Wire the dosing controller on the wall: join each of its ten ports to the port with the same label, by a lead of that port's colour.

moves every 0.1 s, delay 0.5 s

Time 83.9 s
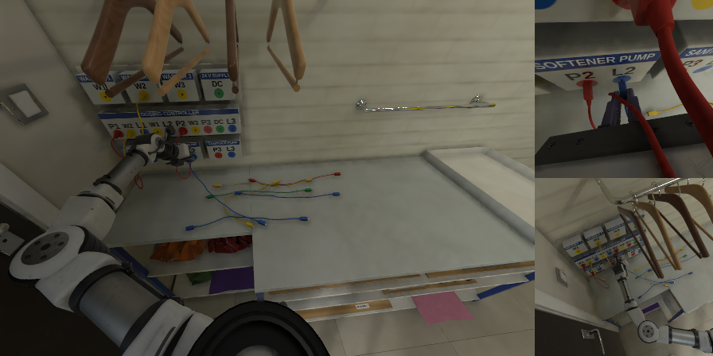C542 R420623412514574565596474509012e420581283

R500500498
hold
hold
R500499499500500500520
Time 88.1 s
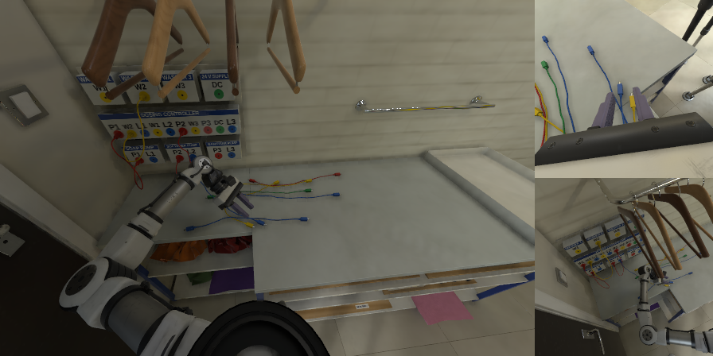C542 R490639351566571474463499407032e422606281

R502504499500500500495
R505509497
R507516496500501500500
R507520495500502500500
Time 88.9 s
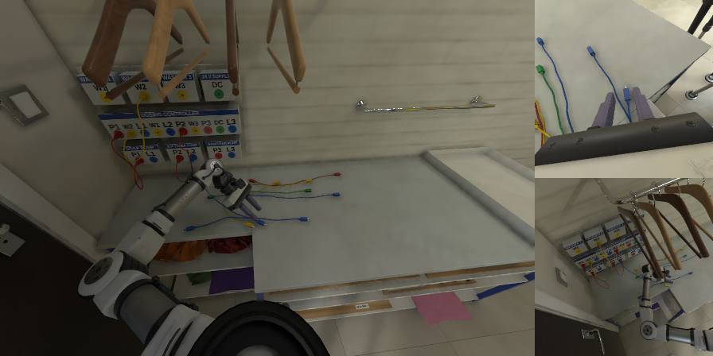C542 R496644352565571472461500408030e424609284

R500504500
hold
hold
hold
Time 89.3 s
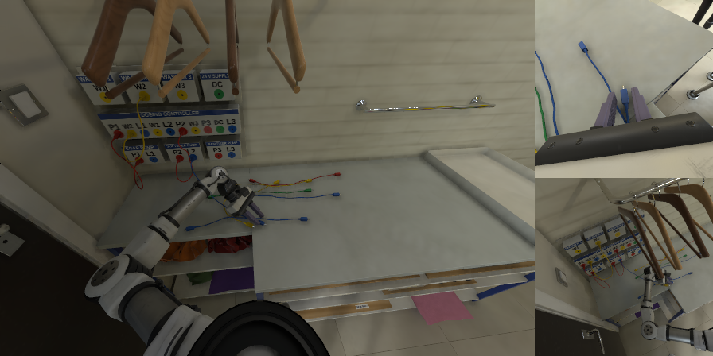C542 R498652350565571471460500409027e425612284

R500500500500500500491
hold
hold
R500500500500500500492
hold
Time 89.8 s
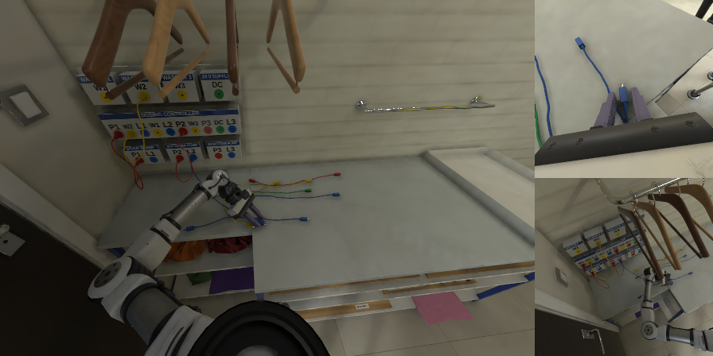C542 R498655350565571471460500408027e426614283

R500500500500500500495
hold
R500500500500500500495
R500496500
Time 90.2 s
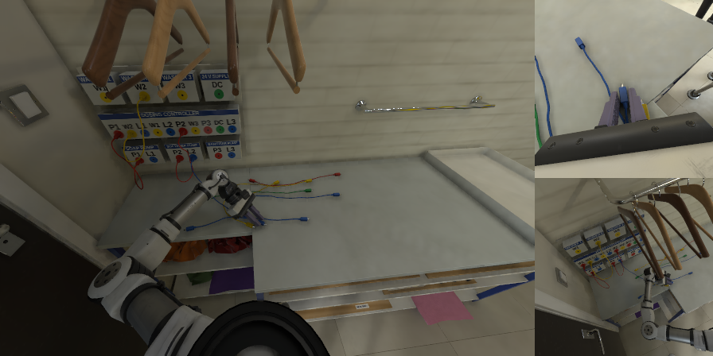C542 R498655350565571471460500408013e426614283

R500490500
R494480500500499500500
R483469500500497500500e491484492
R470461500500491500500e486480482
R459458501500484500500e482481469
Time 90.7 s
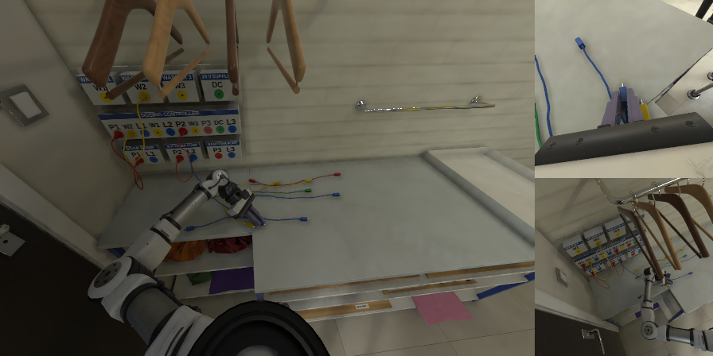C542 R498655350565571471460500408012e426614283

R454461502500477499500e482483462
R454465503500472499500
R454468503500470500500
R454470504500470500500e490488458
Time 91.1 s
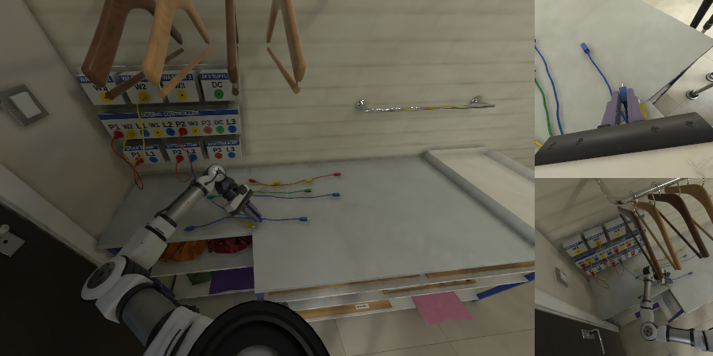C542 R495647350565571473461500408012e424610282

R454470504500469500500e492485460
R453470504500469500500e494483461
R452470503500469500500e496482463
R452470503500469500500e498481466
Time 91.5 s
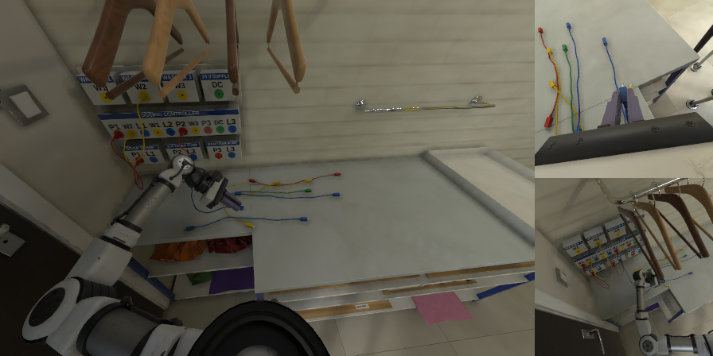C542 R477630351571571494492500400012e417603267

R452470504500469500500e499480470
R451470505500469500500e501476473
R450470507500469500500e501474479
R451470512500469500500e502468485
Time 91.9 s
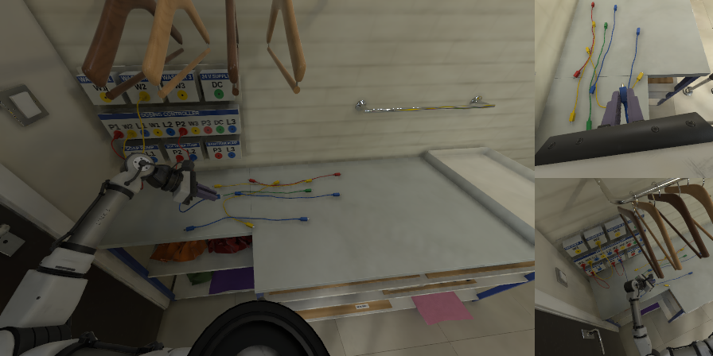C542 R460619353567571521530500405012e413597250

R453475520500469500500e502467496
R457476530501469500500
R464482540500470500500
R475490551500471500500e504462537
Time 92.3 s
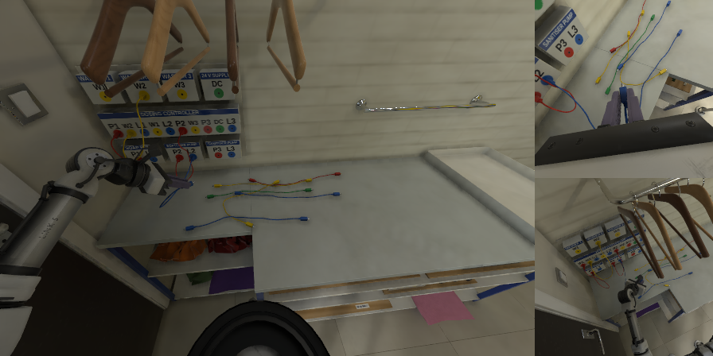C542 R437605355548571551573500432012e413588237

R483496560500475501500e506466550
R489499565501481501500e508477559
R492501563500488501500e510489561
R494502557e511500558
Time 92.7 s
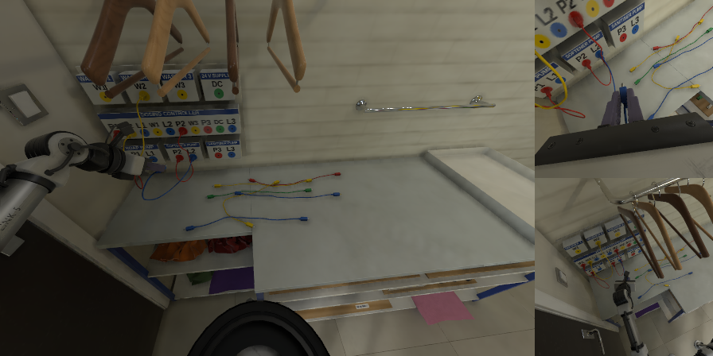C542 R417593363521571567596499470012e413574235

R496502545e511504546
R498502530
R499501517
hold
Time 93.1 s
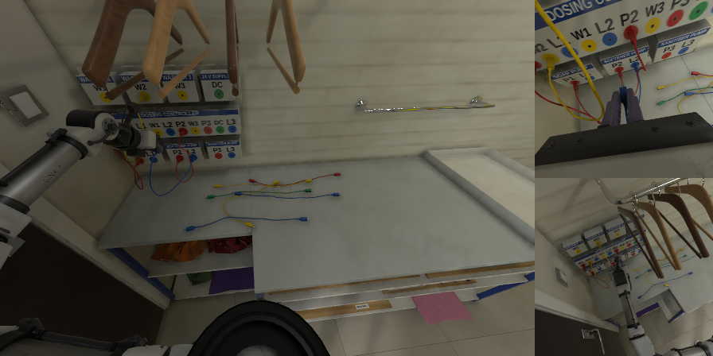C542 R409591386497571570600499505012e415562255

hold
R501501500
hold
hold
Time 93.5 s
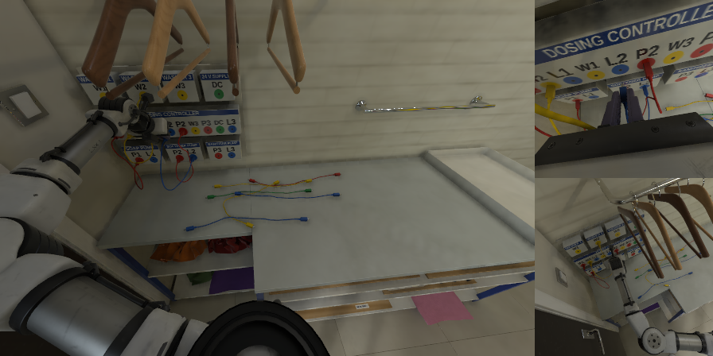C542 R407591405493571570599500510012e420562274

hold
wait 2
R499499505501500500500
R498498510
R499499512501500500500
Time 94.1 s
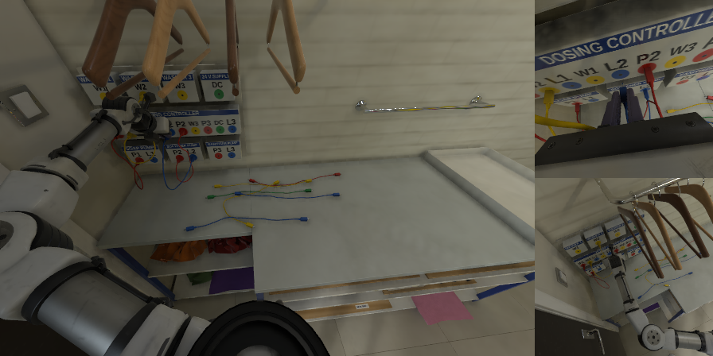C542 R407591407493571570600500510012e420563276

R499501511
R499501510
R499500509
R499500510
R499501512
R499501511
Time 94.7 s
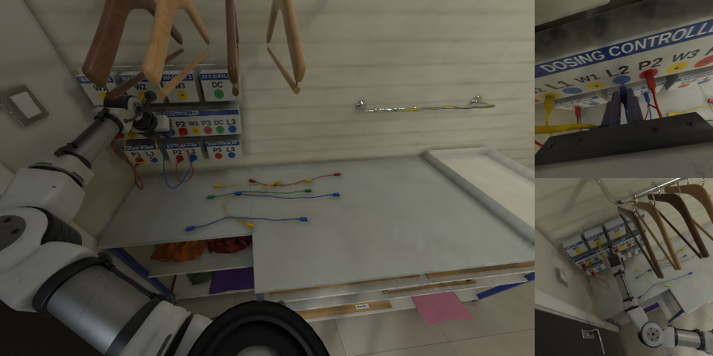C542 R406591410493570571600500510012e421564279

R499500506
R500500502
R500500498e498495492
R501500497e498496493
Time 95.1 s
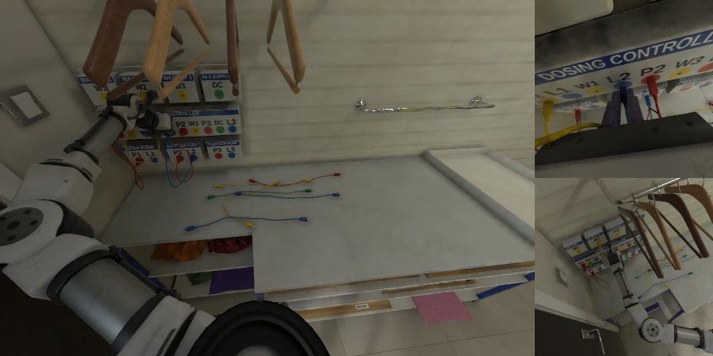C542 R406591413493571570600500510012e423565283

hold
hold
hold
R500499500500500500500
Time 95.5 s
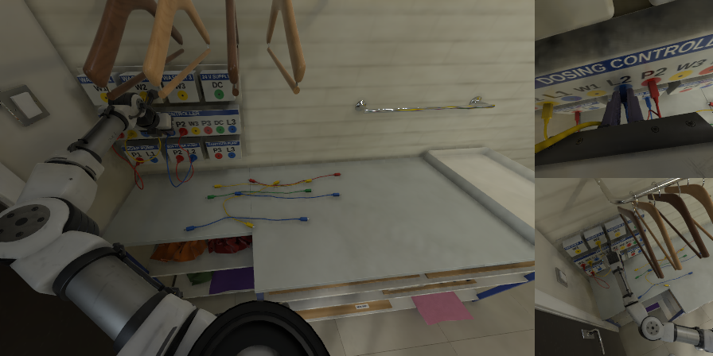C542 R406591414493571570600500510012e423565284

hold
hold
R500499499
R500499499500500500520
hold
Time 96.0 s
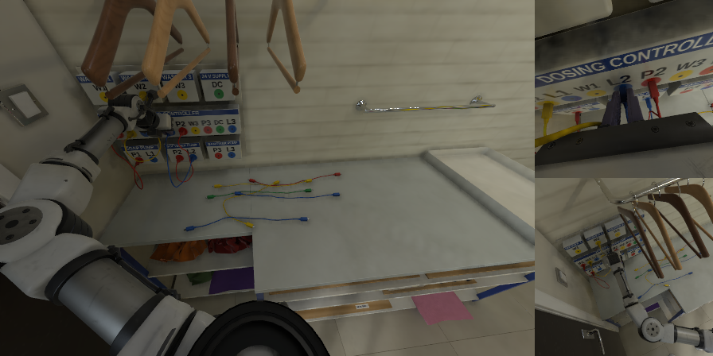C542 R406591413493570571599500510012e423564282

hold
hold
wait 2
R500499498
R501496494
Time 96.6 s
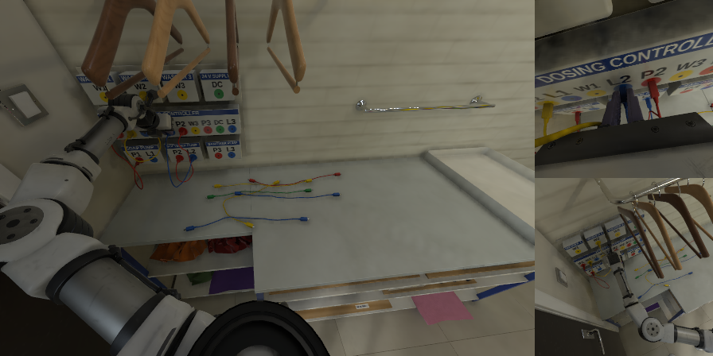C542 R406591413493570571599500510012e423564283

R502493486
R503492475
R503493462e489490461
R504497449e488489448
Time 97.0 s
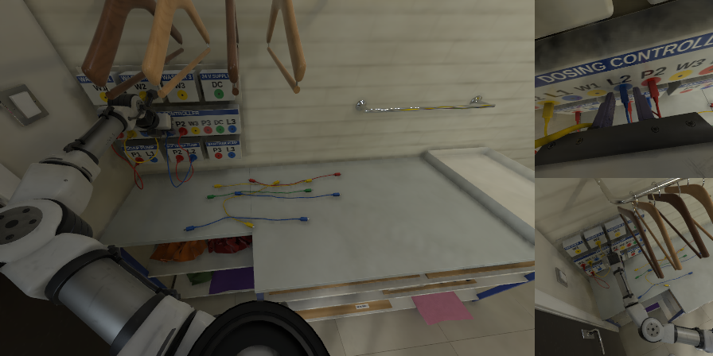C542 R406591413493570571599500510032e423564282

R509502442e489492441
R518508442499500499500e493493441
R530515453499496499500e499490452
R543523471499489499500e501494476
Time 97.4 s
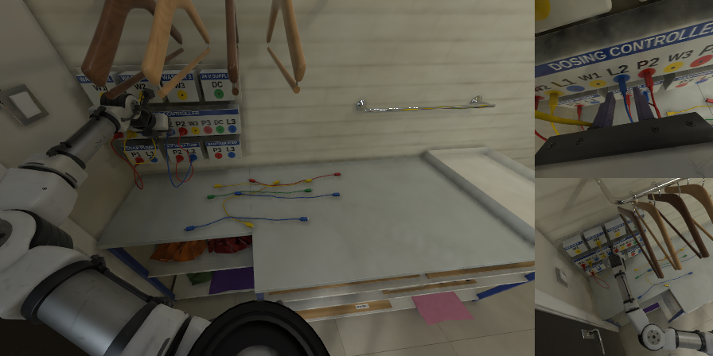C542 R407588405492570571599500510032e420562276

R551527489499482499500e501499505
R552527503499475499500e502500533
R550526511499471500500e507497556
R549524515500470500500e510507570
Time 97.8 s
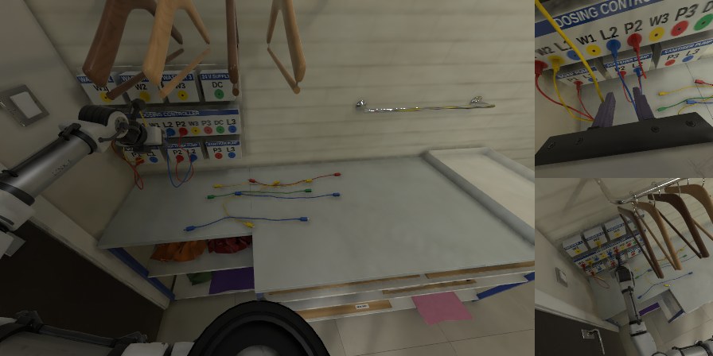C542 R412590383492570571599500512032e416558253

R549524515500469500500e518510578
R549525514500469499500e529507581
R548526514500469500500e539506580
R547530513499469500500e547507576
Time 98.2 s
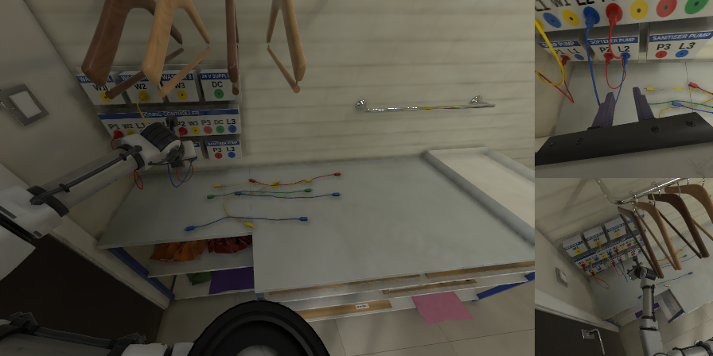C542 R432600379472570565592500540032e417556252

R544535511499470500500e550514568
R539541509500470500500e550522559
R532547506500473499500e547521547
R521549504500481499500e539510532
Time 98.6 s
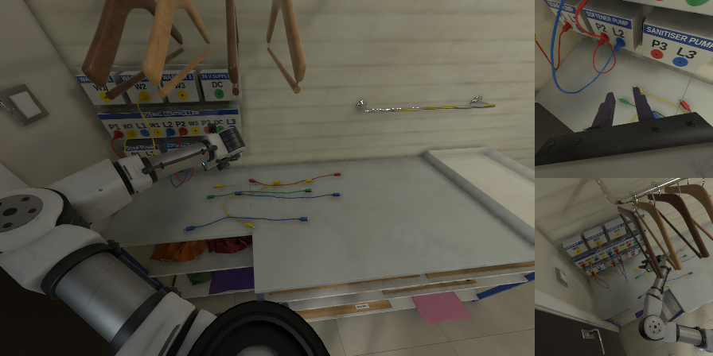C542 R453610385447570547566499575032e424559283

R511542502500488500500e525510519
R504530500e512511510
R501519500
R499508500500500499500
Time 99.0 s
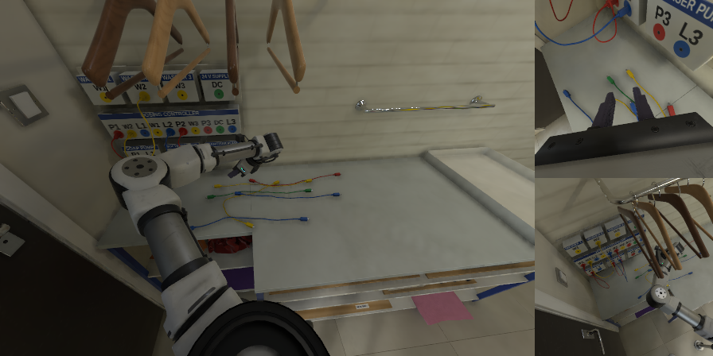C542 R470626389432570520528500596032e444565312

hold
hold
hold
hold
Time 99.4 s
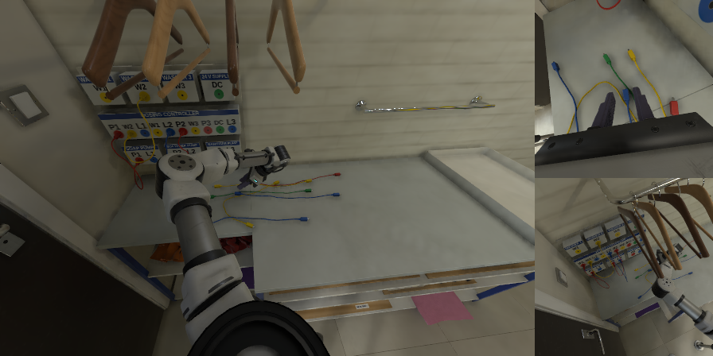C542 R474642390429570509513500599032e456570322

hold
R500499500
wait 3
R496507500
R492515500
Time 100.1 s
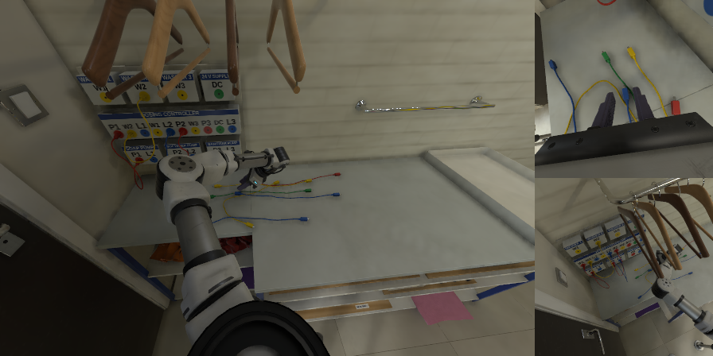C542 R474643390430571509513500599032e456571322

R491523501500499500500
R493525501
R497521500
R499513500e502506502
R500506500e502499501
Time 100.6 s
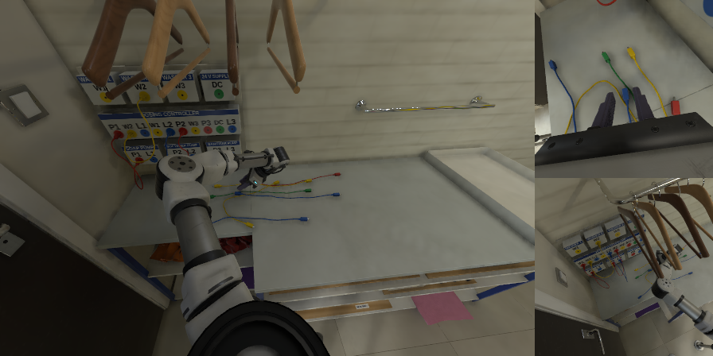C542 R474643390430571509513500599032e456572322

Re501500501
hold
hold
hold
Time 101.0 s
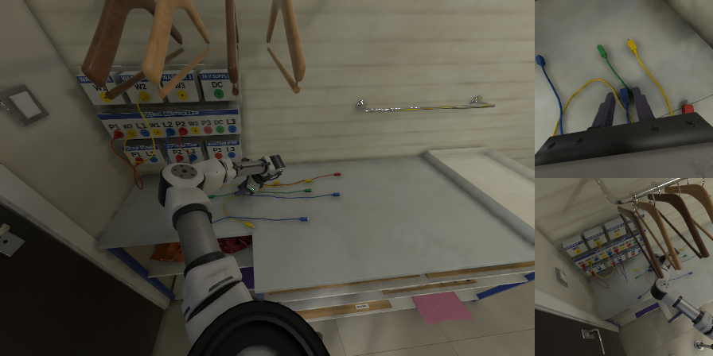C542 R471653390430571508512500599032e455578322

Re496509498
Re493522497
hold
R500500501
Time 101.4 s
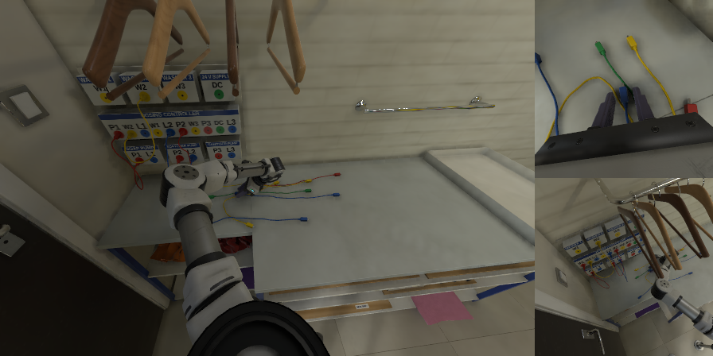C542 R471655390430571509512500599032e455578323

hold
hold
hold
R500500500500500501491
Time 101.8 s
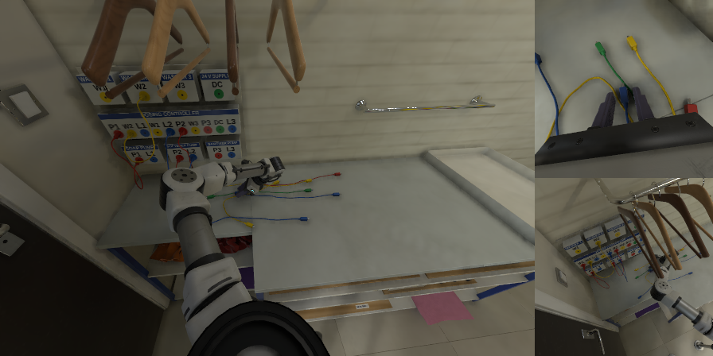C542 R471654390430571509512500599032e454582322

Re493528494
R500500500500500500500
hold
R500500500500500500492
Re492528494
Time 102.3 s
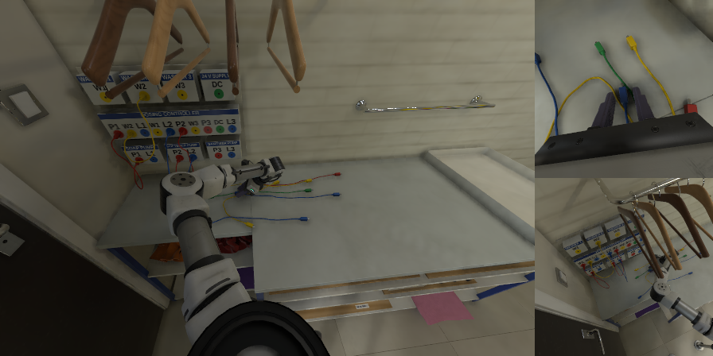C542 R471654390430571509512500599032e454583322

R500500500500500500493
hold
hold
hold
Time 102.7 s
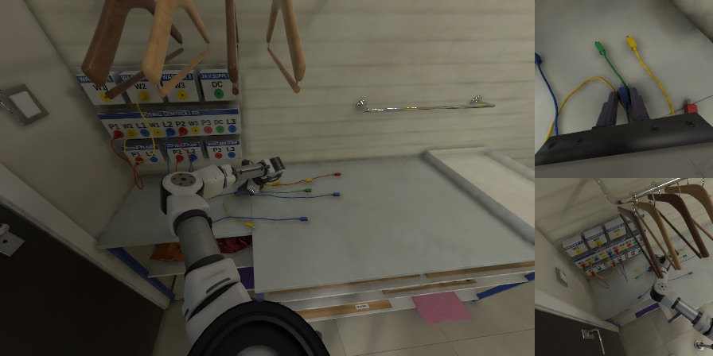C542 R471654390430571509512500599023e454583322

R500496500500500500495
R499490500
R492482497500501500500e488497492
R479477490500502500500e479482484
R464477484500505500500e468472473
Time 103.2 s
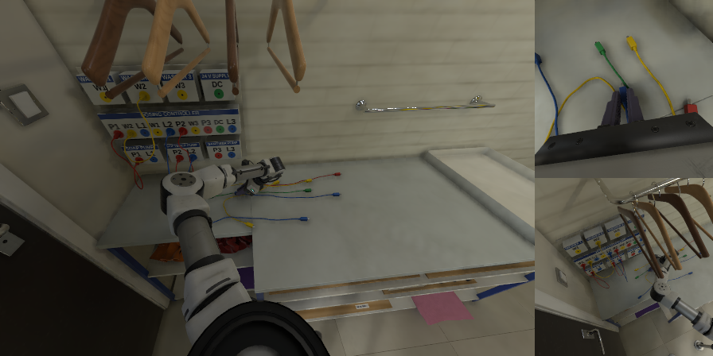C542 R471654390430571509512500599012e454583322

R451482479500510500500e458475461
R444486477500515500500e452477449
R442491476500519500500e451483439
R443493476500522500500
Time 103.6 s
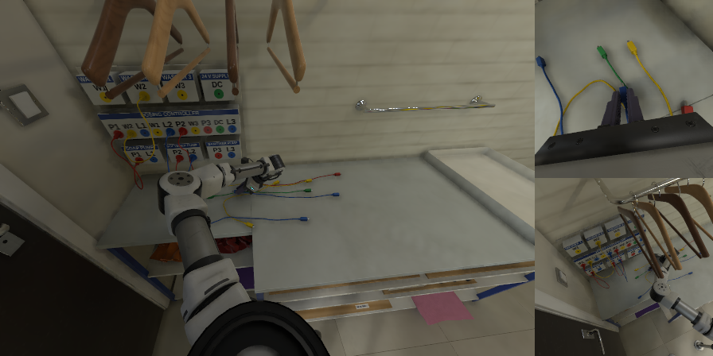C542 R470651390430571509513500599012e452583321

R443493477500523500500
R443493477500523500500e470483424
R444493476500523500500e478483423
R444494476500524500500e486485425
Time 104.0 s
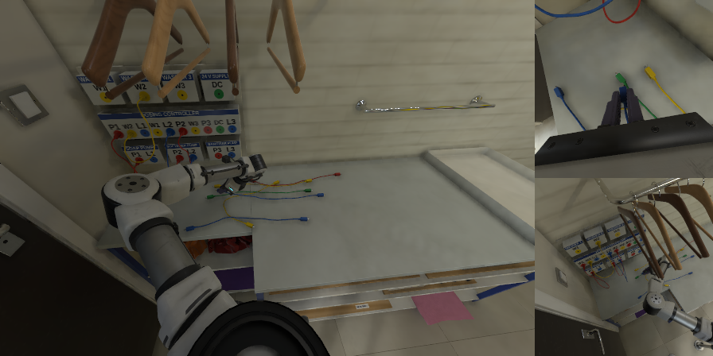C542 R454643383431571517523500597012e435572305

R444493476500524500500e493486429
R444493478500524500500e500485439
R443492481500523500500e502492450
R449491490500521500500e504490471
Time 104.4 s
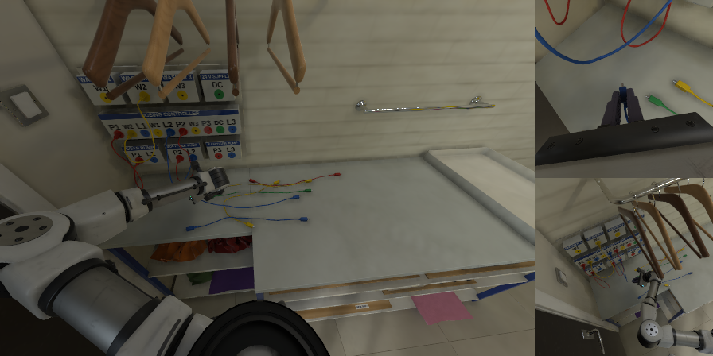C542 R427639372441571540556500583012e419566275

R460489503501518500500e504487495
R468487512501515500500e501495507
R472487518501514501500e493523505
R478485534500516501500e488545514
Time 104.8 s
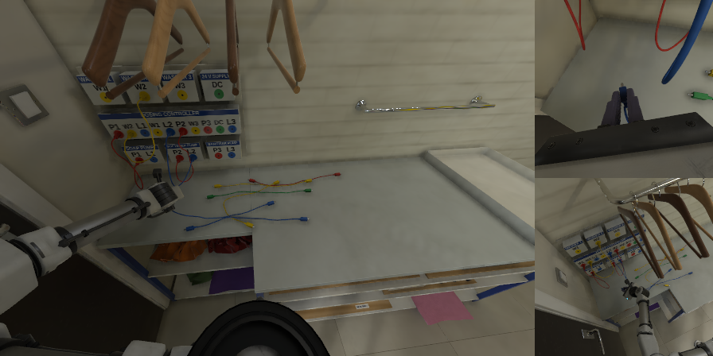C542 R407637363456571555578500563012e416559246

R487484551500517500500e489550536
R494485561500514500500e496535555
R495488562500509501500e504523562
R496490558500505501500e510514562
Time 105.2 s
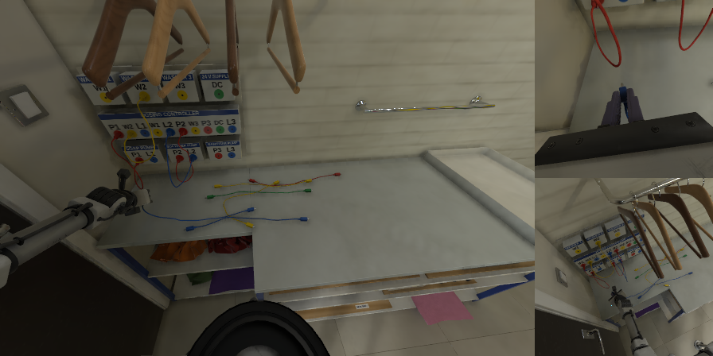C542 R385633362475571566593500536012e417556241

R496494551e514510557
R497497537e513506542
R498499523e510503526
R499499510
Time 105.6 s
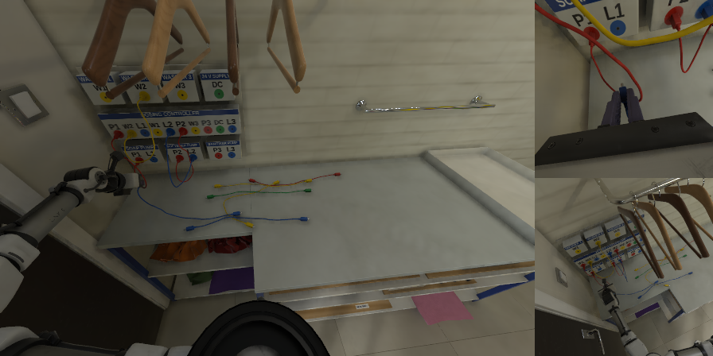C542 R379626380490571570599499515012e413574254

hold
hold
hold
R499498506501500500500
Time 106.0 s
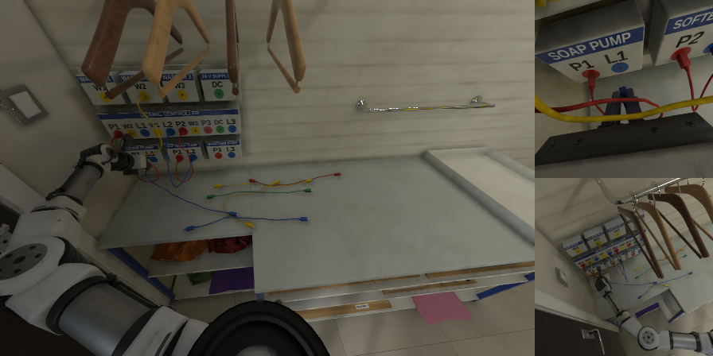C542 R377624401494571570600499510012e418579277

R499498512
R500500513
R500502511
R499501509
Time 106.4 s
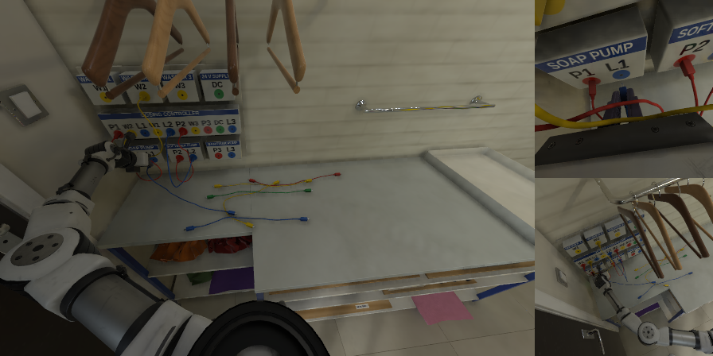C542 R377624404493571570599500510012e419579280

R499500510
R498500512
R498500513501500501500
hold
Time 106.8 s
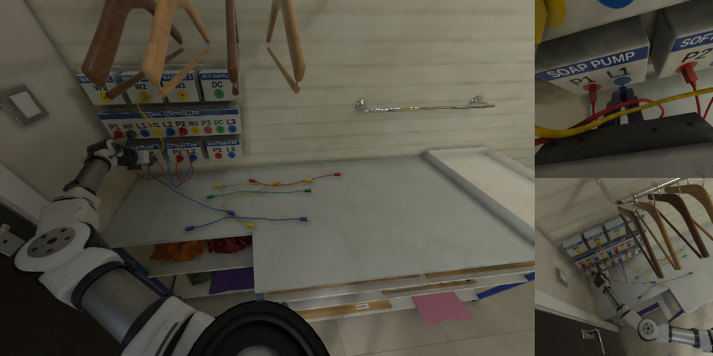C542 R377623407493570571599500510012e421580284

hold
R499499504
R500499500
R500499499
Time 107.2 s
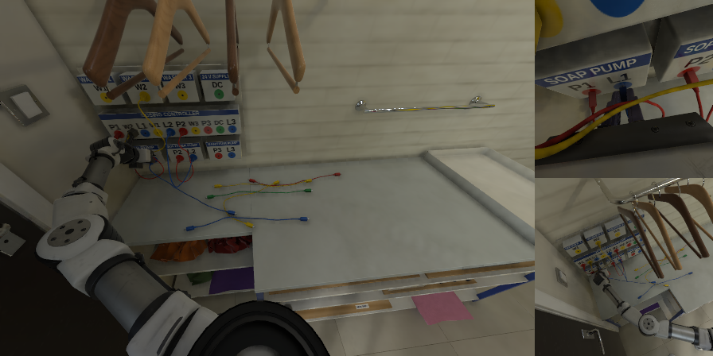C542 R376624410493571570600499510012e423581290

R500499499
hold
hold
hold
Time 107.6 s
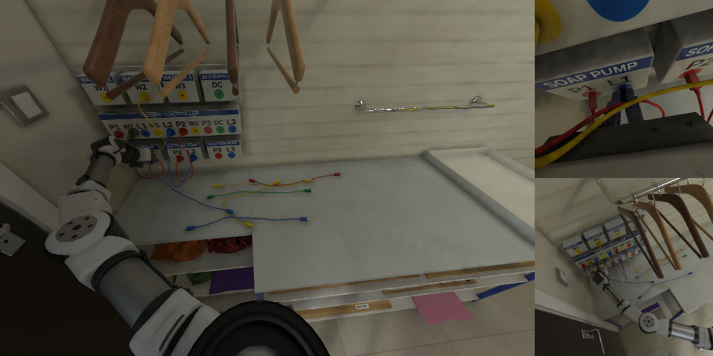C542 R376624411494572569600500510012e424582291

R500499499500500500520
hold
hold
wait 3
R501499499
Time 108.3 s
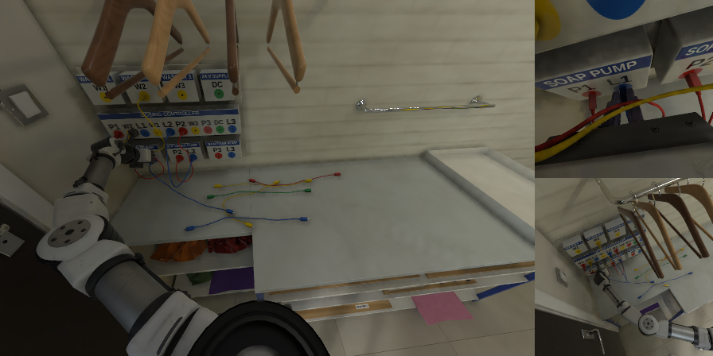C542 R376624410493570571599500510012e423581288

R501495495
R501492485e491489480
R502490473
R504492460
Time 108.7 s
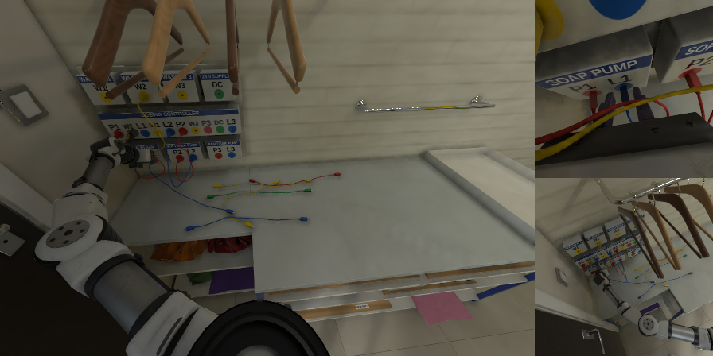C542 R376623410492570571599500510032e423581288

R506496448e482487440
R506500440e486487433
R507501436e491489432
R509503436500503499500e496494434
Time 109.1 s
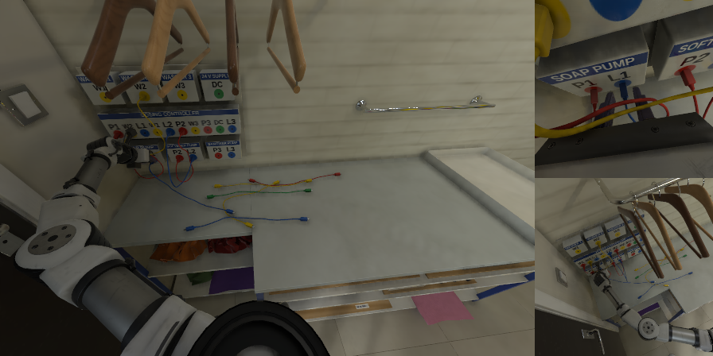C542 R377621406492570571599501510032e421579284

R512504437500506499500e500502436
R520506443500513500500e502513444
R532509454500522500500
R542512468500528500500
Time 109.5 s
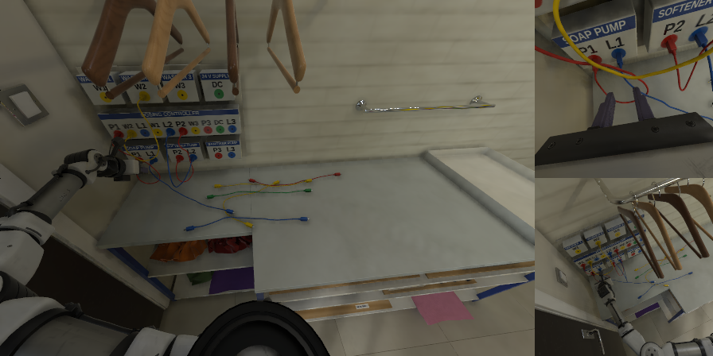C542 R379619384492570571599501511032e414573260

R548514482499530499500e500533489
R552515492499531500500e499525503
R553515498500531500500e498523512
R553515501500531499500e497521520
